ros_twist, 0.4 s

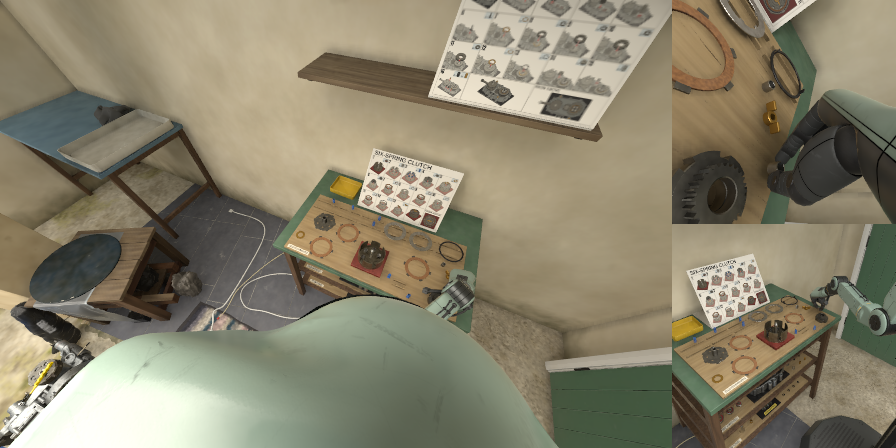R 539 -289 44, 2 -37 -93, 100 -3 3, 2, tips 19 40 149, 21 70 151, 8 52 80, -13 50 72. Base. Camera 54 19 926, 53 25 -81, 43 -90 0

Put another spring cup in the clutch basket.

twist: {linear: {x: -0.002, y: 0.103, z: 0.059}, angular: {x: 0.00, y: -0.02, z: -0.15}}
gripper: {position: 0.000}
thumb: {thumb_x: 0.000, thumb_y: 0.000, thumb_z: 0.000}
index: {index_x: 0.000, index_y: 0.000, index_z: 0.000}
middle: {middle_x: 0.000, middle_y: 0.003, middle_z: -0.001}
ring: {ring_x: 0.000, ring_y: 0.002, ring_z: -0.004}
cmd_vel: {linear: {x: 0.000, y: 0.000}, angular: {z: 0.000}}
